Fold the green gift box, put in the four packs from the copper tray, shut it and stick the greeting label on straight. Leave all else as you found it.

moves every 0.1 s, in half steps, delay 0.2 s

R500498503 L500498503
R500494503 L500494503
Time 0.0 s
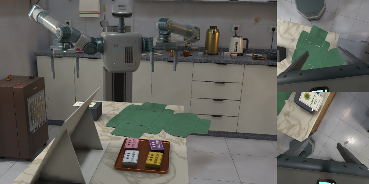C517 R394611676500600500403500475128e340519737 L541596669500600500597500524128e591547735

R500484503e505486494 L500484503e497488498
R502468501e505470494 L502470504e497474498
R503452502e505454494 L502454504e497458498
R502438504e505446496 L502440504e497448498
R502434504e504442498 L502434501e495444496
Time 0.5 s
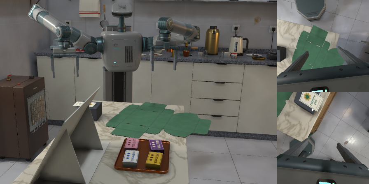C517 R394608676500600500403500475128e340515738 L541593669500600500597500524128e591543735

R500436503e505442496 L502436501e495444496
R500442503e505444494 L500442503e497448498
R500442503e505444494 L502442504e497446498
R502442504e505444494 L502444504e497448498
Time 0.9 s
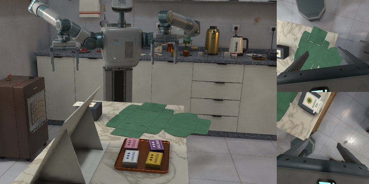C517 R394597676500600500403500475128e340506738 L541582669500600500597500524128e591533735

R502442504e505446494 L502444504e497448498
R502444504e505448494 L502446504e497450498
R502444501e505448494 L500446503e497450498
R502446501e505448494 L502448501e497450498
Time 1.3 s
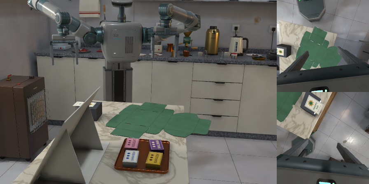C517 R394587676500600500403500475128e340497738 L541573669500600500597500524128e591524735

R502448501e505448494 L502448501e498452496
R502450504e503448492 L502450504e498452496
R502456504e504450491 L502456504e500454497
R502468504e504462491 L502468504e500466497
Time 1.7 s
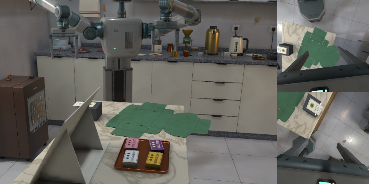C517 R394580676500600500403500475128e340488738 L541565669500600500597500524128e591515735

R500482503
hold
hold
hold
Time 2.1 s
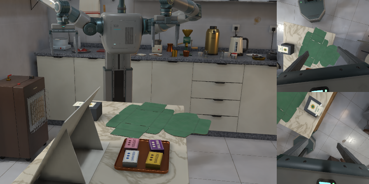C517 R394575676500600500403500475128e340483737 L541560669500600500597500524128e591511735

hold
hold
hold
B501503498
B502509493
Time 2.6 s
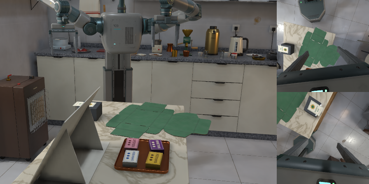C517 R394575676500600500403500475128e340483738 L541560669500600500597500524128e591511735

B503517488
B505526482
B506534477
B508540472
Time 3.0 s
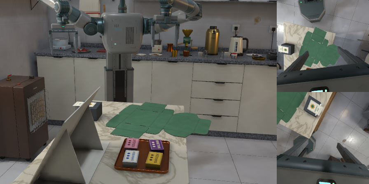C517 R395575678500600500402501478128e344483742 L542560667500600500598500522128e595511732

B510546467
B511552462
B512557459
B514562456
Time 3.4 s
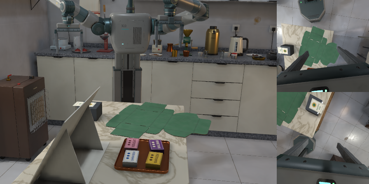C517 R402575686500600500401500487128e356483755 L547560662500600500599500513128e606511721

B515566453
B515568451
B515570450
B516571450
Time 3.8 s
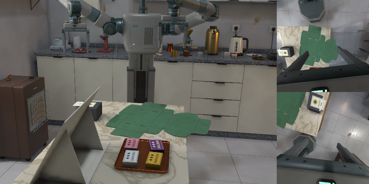C517 R413575698500600500400500502128e376483771 L553560652500600500600500498128e619511703

B516571449
B516570450
B515568451
B515566453
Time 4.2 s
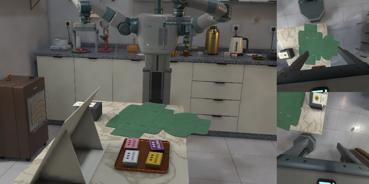C517 R426575707500600500401500517128e400483785 L557560641500600500599500483128e630511682

B514562456
B512558459
B511552462
B510547466
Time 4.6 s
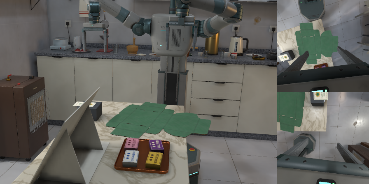C517 R437575713500600500404500528128e424483794 L560560631500600500596500472128e637511662

B509540471
B507533476
B505526482
B503518487
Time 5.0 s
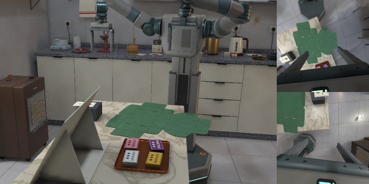C517 R447575717500600500407500538128e439483799 L561560623500600500592500462128e640511648

B501510493
B500504496
B500505494
B499511486
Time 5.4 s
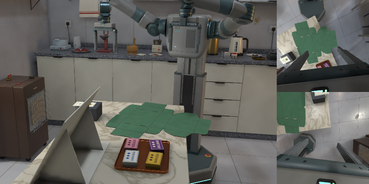C517 R450575718500600500408500540128e444483800 L561560622500600500591500460128e641511644

B499518477
B499524469
B499530462
B498536454
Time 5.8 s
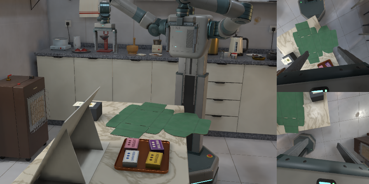C517 R451575724501600500411500545128e452483807 L557560622500600500589500455128e639511639

B498541447
B498546441
B499550435
B499554430
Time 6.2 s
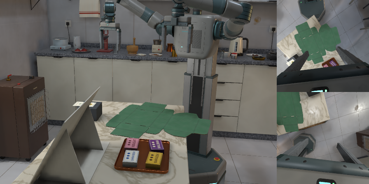C517 R458575739500600500418500557128e472483822 L549560623500600500582500443128e631511627

B499557426
B499560422
B499563419
B499564416
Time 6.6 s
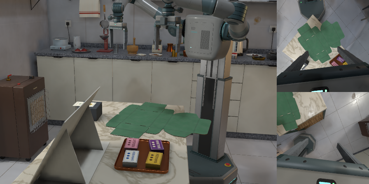C517 R475575762500600500434500575128e504483838 L536560628500600500566500425128e618511614

B500565415
B500566415
B499566415
B499564416
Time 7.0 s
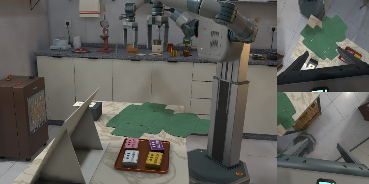C517 R497575781500600500454500589128e544483848 L523560636500600500545500411128e599511602

B499563419
B499561422
B499558425
B499554429
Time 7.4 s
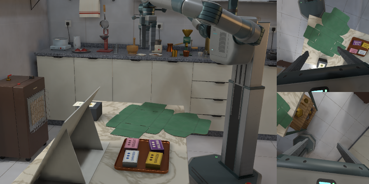C517 R520575792500600500474500597128e585483847 L514560645500600500526500403128e578511595

B499551434
B499546439
B499542445
B499536453
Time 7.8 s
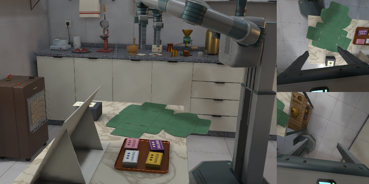C517 R543575798500600500495500600128e617483839 L507560655500600500505500400128e561511594

B498531460
B498525468
B499519475
B500512484
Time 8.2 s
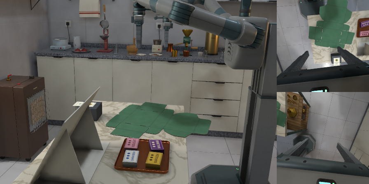C517 R560575799500600500509500600128e636483831 L503560663500600500491500400128e550511594

B500506492
hold
hold
hold
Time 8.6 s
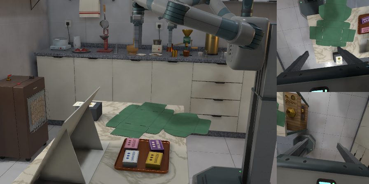C517 R563575800500600500512500599128e640483829 L503560665500600500488500401128e547511595

hold
hold
hold
hold
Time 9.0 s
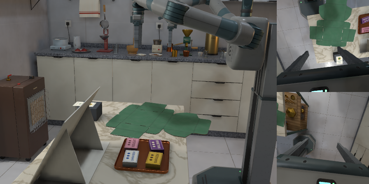C517 R563575800500600500512500599128e640483829 L503560666500600500488500401128e547511595

hold
hold
B500501500
B501509499
B504521498
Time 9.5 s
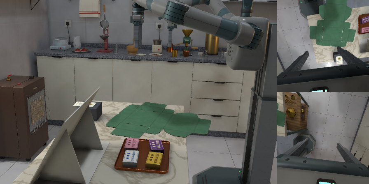C517 R563575800500600500512500599128e640483829 L503560666500600500488500401128e547511595

B506535496
B508546495
B509555494
B510560494
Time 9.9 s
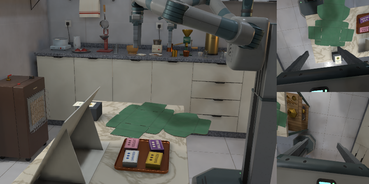C517 R561575789500600499513501599128e637483816 L499560655500600499487499401128e542511583

B510563493
B511563493
B510559493
B509552494
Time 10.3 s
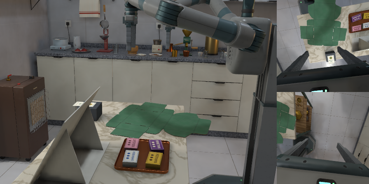C517 R556575767500600500515500599128e633483791 L492560635500600500485500401128e533511560

B507543496
B505532497
B503519498
hold
